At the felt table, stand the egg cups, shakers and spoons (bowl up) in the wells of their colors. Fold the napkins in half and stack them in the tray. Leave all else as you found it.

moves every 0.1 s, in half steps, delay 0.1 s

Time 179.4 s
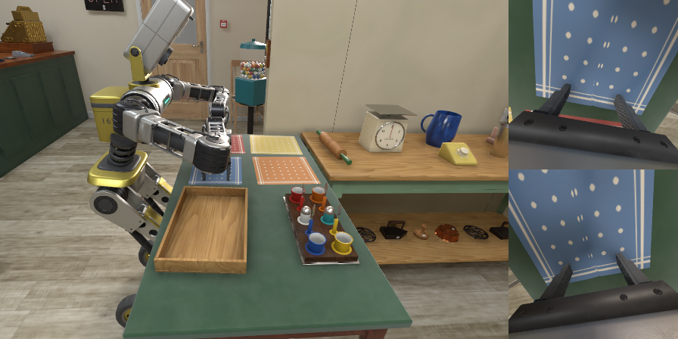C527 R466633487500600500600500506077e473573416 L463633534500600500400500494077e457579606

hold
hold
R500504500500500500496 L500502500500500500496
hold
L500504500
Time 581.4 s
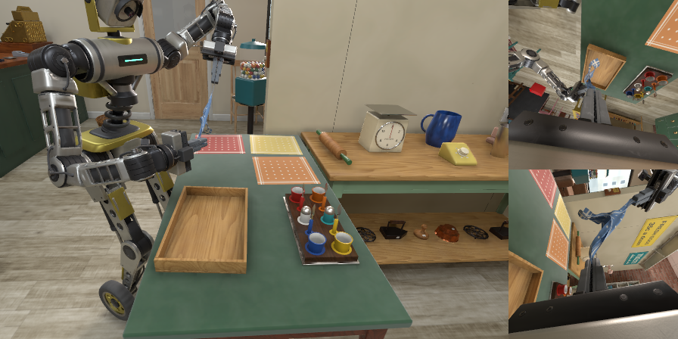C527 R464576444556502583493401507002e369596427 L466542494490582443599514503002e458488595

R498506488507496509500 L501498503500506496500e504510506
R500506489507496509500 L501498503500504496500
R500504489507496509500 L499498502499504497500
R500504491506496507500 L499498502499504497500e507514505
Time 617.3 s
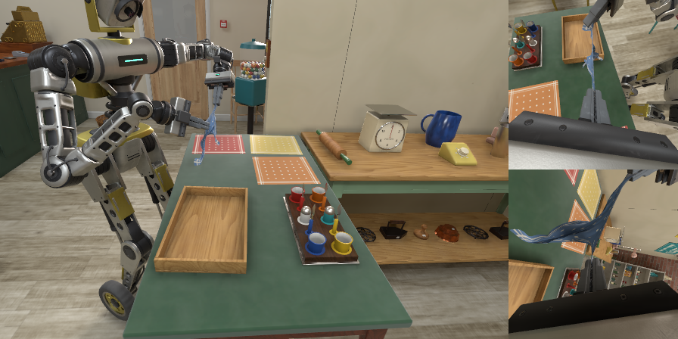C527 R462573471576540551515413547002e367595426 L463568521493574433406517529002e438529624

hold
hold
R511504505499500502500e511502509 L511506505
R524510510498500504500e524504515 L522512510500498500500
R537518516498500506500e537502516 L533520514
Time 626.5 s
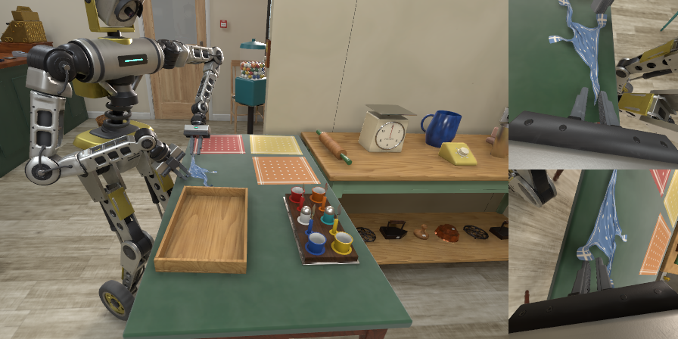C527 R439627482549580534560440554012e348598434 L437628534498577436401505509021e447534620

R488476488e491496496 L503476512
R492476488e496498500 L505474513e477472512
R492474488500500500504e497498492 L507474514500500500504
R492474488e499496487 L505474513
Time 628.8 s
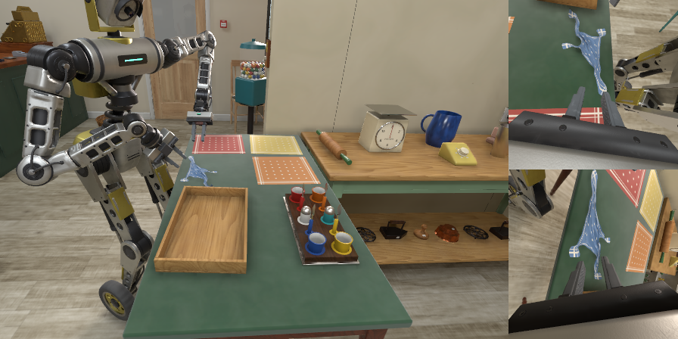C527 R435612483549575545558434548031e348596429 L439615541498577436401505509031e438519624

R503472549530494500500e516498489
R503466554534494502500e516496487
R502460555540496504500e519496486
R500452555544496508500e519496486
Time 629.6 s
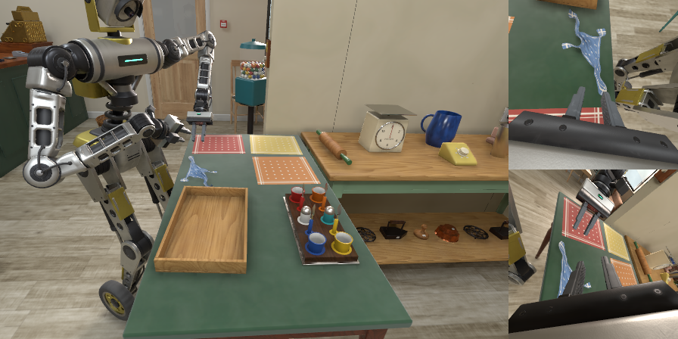C527 R436593505540540582564423507031e356595424 L439615541498577436401505509031e438519624

R505424533557500525500e527492483
R511420524559502530500e529490482
R517420516559502534500e529488482
R523420508559504539500e531486483
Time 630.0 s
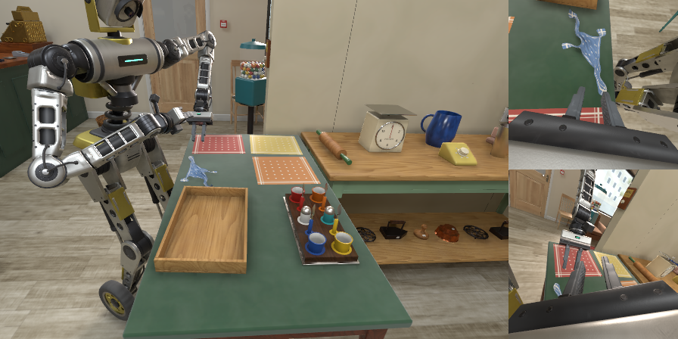C527 R438577511535510593578441477031e362593420 L439615541498577436401505509031e438519624

R530422500559504545500e533486484
R539426491559504550500e535486485
R548432484560506552500e537486485
R555442478558506558500e536484487
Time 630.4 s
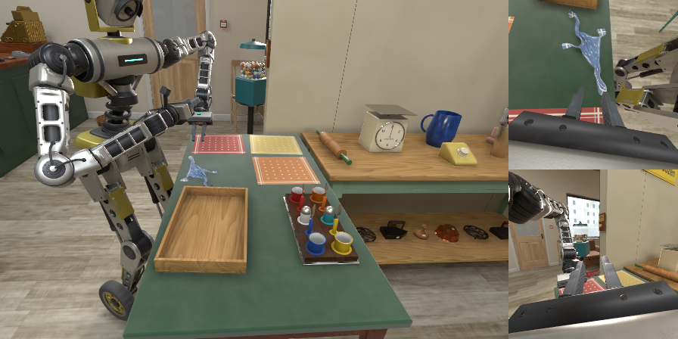C527 R445560511540482590589486457031e369590416 L439615541498577436401505509031e438519624

R561452474556506561500e538482488
R567466472553506564500e538480488
R571482472551508568500
R572498475548508571500
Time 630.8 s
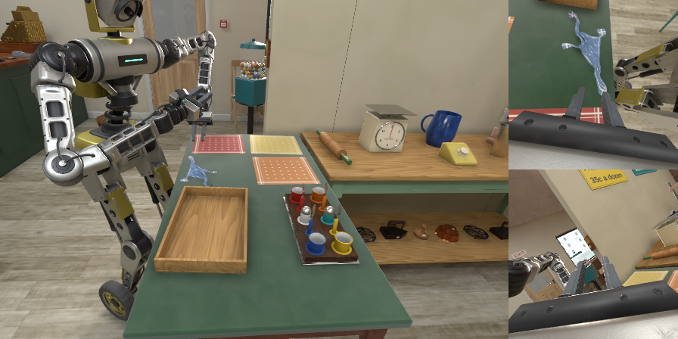C527 R459551505556470577580544459031e378586413 L439615541498577436401505509031e438519624

R569514476544508574500e540474489
R565530476540510574500
R559546480535510576500
R550558485532512577500
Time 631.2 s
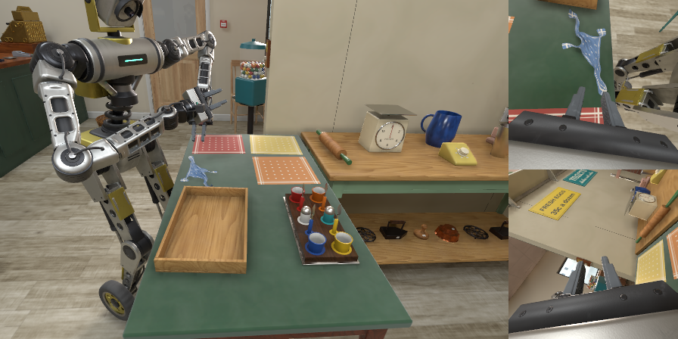C527 R473556500574484565540589477031e386580411 L439615541498577436401505509031e438519624

R539568486527512577500e534472493
R525576487522514575500e529474493
R515578487518514573500
R501578487515514572500
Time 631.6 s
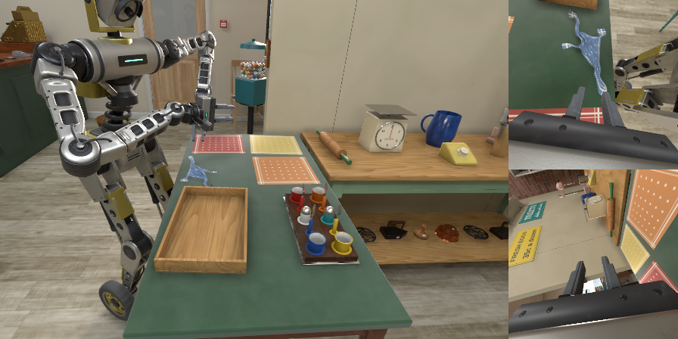C527 R481570497581516557483599495031e393574409 L439615541498577436401505509031e438519624

R490578487511516570500
R480576487505516568500e527466494
R469570486502514566500e527462492
R461562483501514564500e525466493
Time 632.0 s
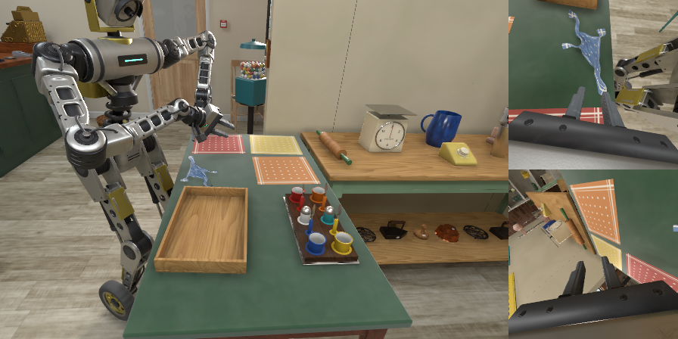C527 R478587494569552550437578506031e399568408 L439615541498577436401505509031e438519624

R455556483499516558500e521470496
R453548482497514553500e519470497
R451540483494512550500e518472499
R451532483493512547500e518474499
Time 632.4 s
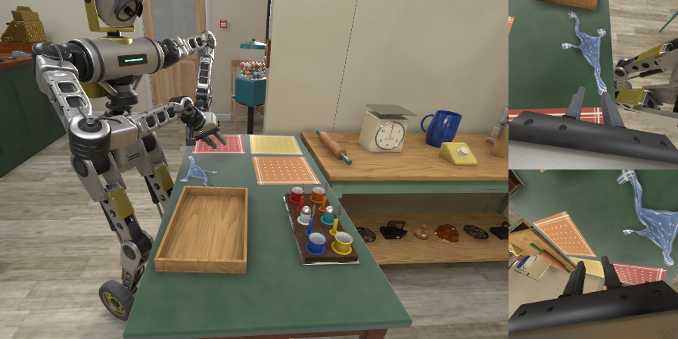C527 R469598490547577543412545514031e403561406 L439615541498577436401505509031e438519624

R453524482492512543500e514476497
R456518481493510536500e512480498
R457514484493508532500e510482498
R463510486494506530500e509484500
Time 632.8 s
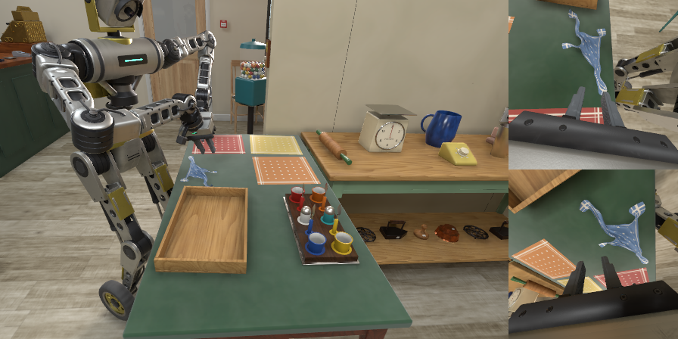C527 R459603486525590536404519520031e406556406 L439615541498577436401505509031e438519624

R469506486494506524500e508486501
R474504489494506519500e506488501
R480502491495504515500e504492500
R487500494498502510500e504494502
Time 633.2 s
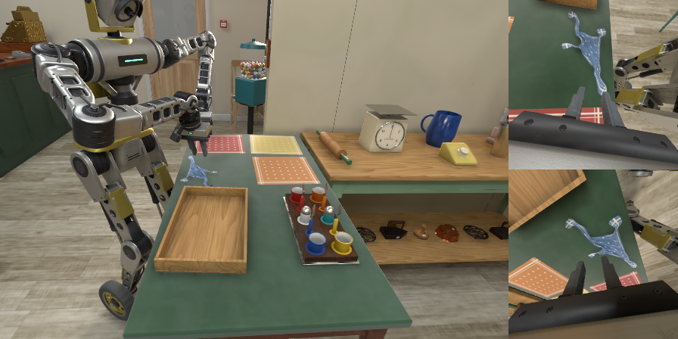C527 R452605484511595531403503524031e408553406 L439615541498577436401505509031e438519624

R493502497
R498500499499500502500
R500500500
hold
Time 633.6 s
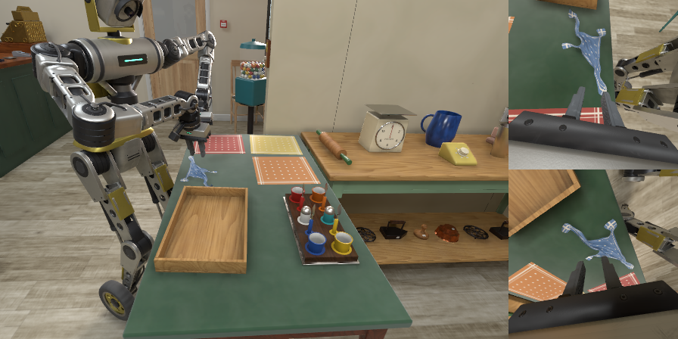C527 R451605483508595530403500525031e408552406 L439615541498577436401505509031e438519624

hold
R499506502 L501500494501506498503
R498510506500500500503 L501502487503514497507
R495516507 L502506481508520497500
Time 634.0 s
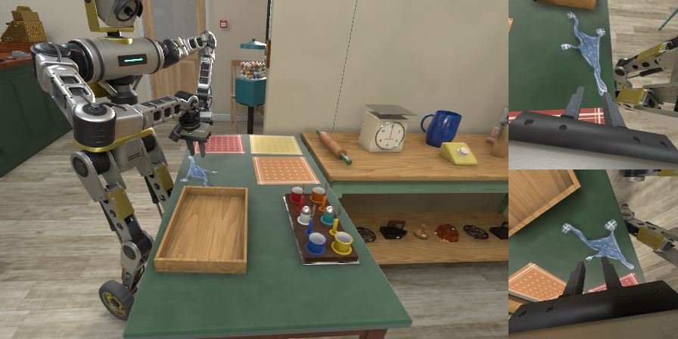C527 R451605483508595530403500525033e408553406 L440615540497577437401506512038e439519623

R494520508 L502506475511524496506
R493522510 L501506472511528496500
R493522510500500500503 L501506472511528496505
R493522510 L500506474511528496500
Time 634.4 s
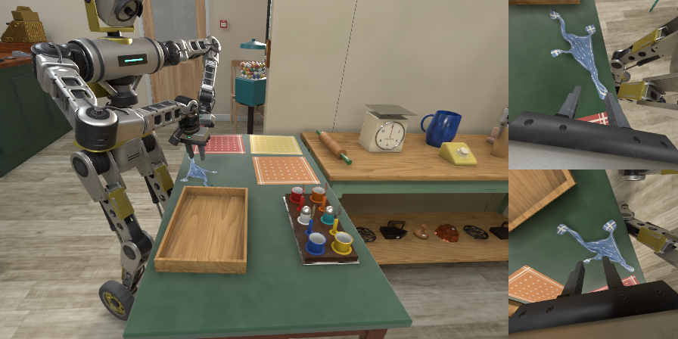C527 R449610485507595530403500525037e408555407 L440616535488582444405507531049e444524622

R493522510 L501504472511528494506
R493522510 L503506473511528494500
R496520509500498500503 L503506473511528494505
R497518507 L503506473511530494500
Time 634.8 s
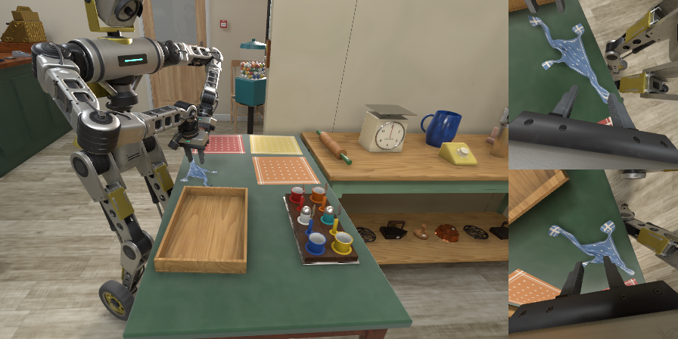C527 R448614487507595530403500525040e408558408 L440618529481587454414508551060e447537619

R495518507 L503506473513530495503e517574470
R496522509 L502510475513528495500e516574463
R497526512 L500516474511528494500
R496528514 L501522472511528494500
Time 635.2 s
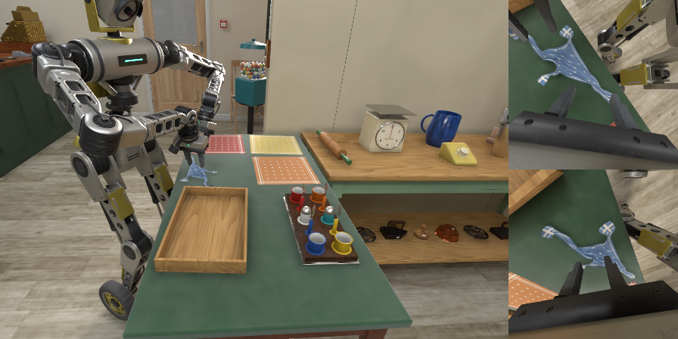C527 R447619489507595530403500524040e408560410 L441619523475591467427505569063e450552613

R497530512500500500503 L499526473511528496500
R498526510 L497524477511524496500
R499522508 L498520480509520495500
R499516506 L497516486506516496500
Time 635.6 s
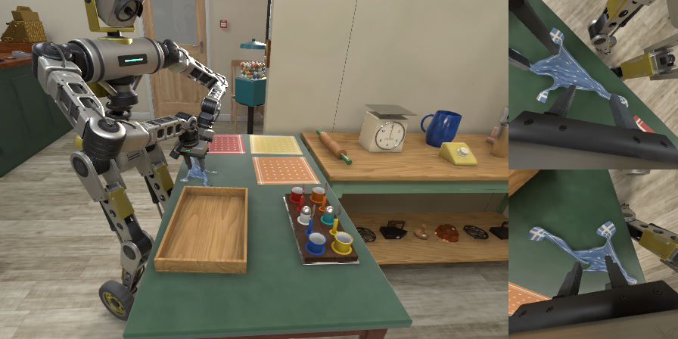C527 R447625492507595530403500524043e408563413 L440624518473594479442502582063e454564602

R500510504 L500512491503512497500
L500506496503506499500
hold
hold
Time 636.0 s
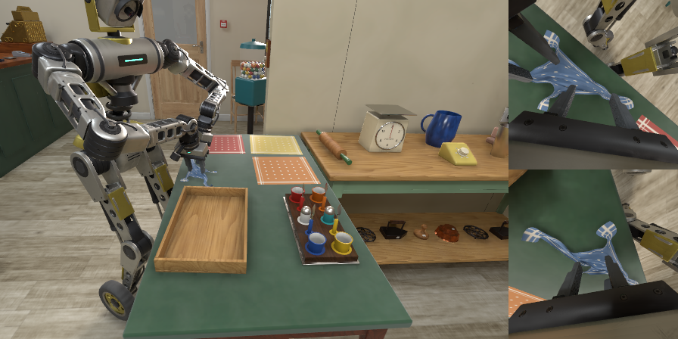C527 R447627493507595530403500524043e408565414 L440627516473595484448500586063e456569597

hold
R500504500 L498502499
R500508500 L498506499
R499510502 L497512497
R499512502 L497514497
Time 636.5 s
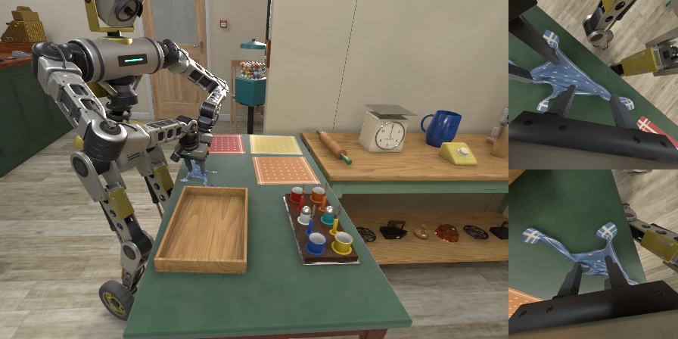C527 R447628493507595530403500524043e408565414 L440627516473595484448500586063e456569597

R500516500501500498500 L496514498
R500516500 L496514498
R500512500 L498514499
R500510500 L500512500
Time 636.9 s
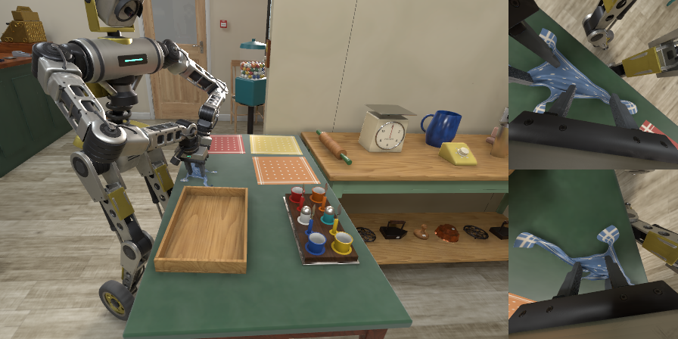C527 R447631493508595530403500524043e407566414 L439631515473595484448500586063e455570596

R500508500 L500508500
R500506500500500500497 L500506500
R500506500500500500496
hold
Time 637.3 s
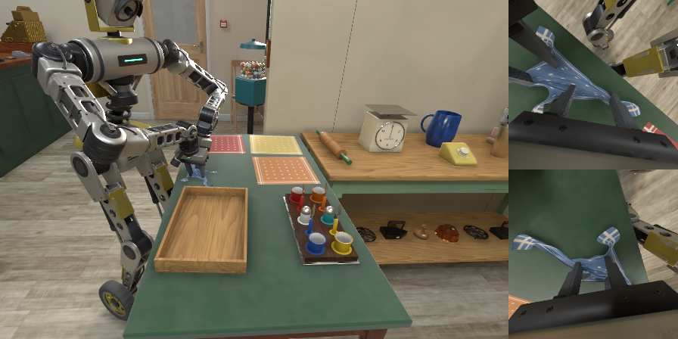C527 R447632493508595531403501524039e407567415 L439632515473595484448500586063e455571596

R498504499499500502503
hold
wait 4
R500506500 L500504500
R500512500 L500510500
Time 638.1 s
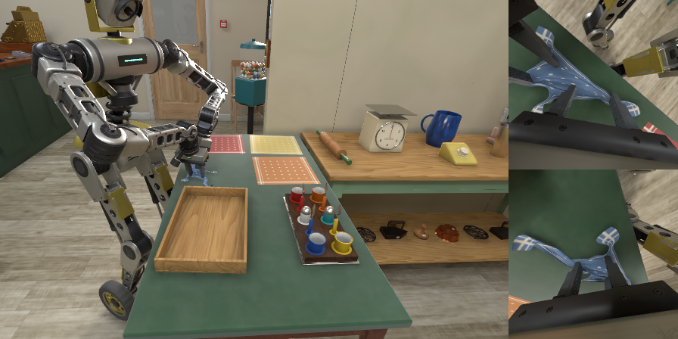C527 R447632493508595530403500524042e407567415 L439632515473595484448500586063e455571596

R500516500 L500512500
R500518500 L500514500
R500520500 L500516500
hold
L502516501500498500500
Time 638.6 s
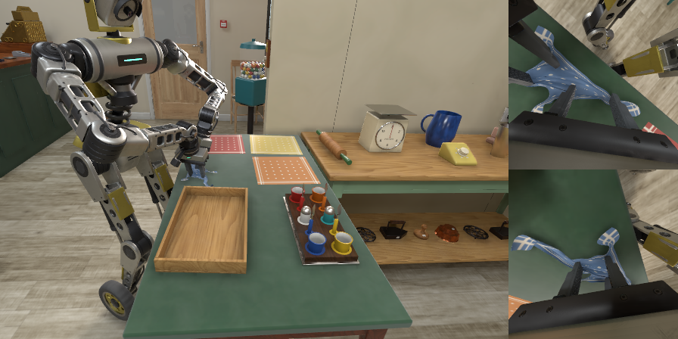C527 R447632493508595530403500524042e407567415 L439632515473595484448500586063e455571596

R501520498 L504516502500496500500
R502518496500502500503 L506516502500494500503
L509516504500492500500
R501520494 L511516505500492500500
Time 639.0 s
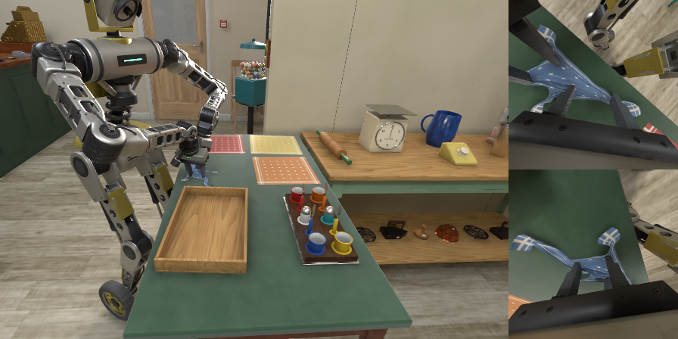C527 R447632493508595531403501524045e407567415 L439632515473595483446500584066e455571596

R503520493 L514516508501492498500
R503520493497502501504 L516516509501490498500
R504520491 L518516508501490498500
R502520490 L518516508501490498503
